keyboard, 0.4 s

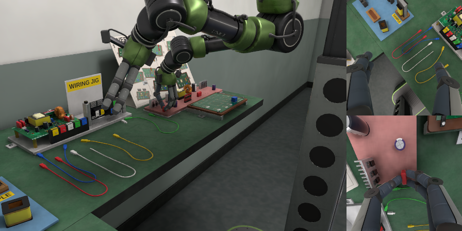R -26 380 1065, 0 100 0, 80 0 -61, 6, tips 0 -12 145, 12 11 147, -12 11 146. L -136 204 629, -48 87 -14, -18 6 98, 126, tips 0 75 145, 12 -74 147, -12 -74 147. Base. Camera 418, 1 37 93, 100 -1 0

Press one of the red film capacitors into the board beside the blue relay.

R> d43 r36 w19 k1 e13 x6
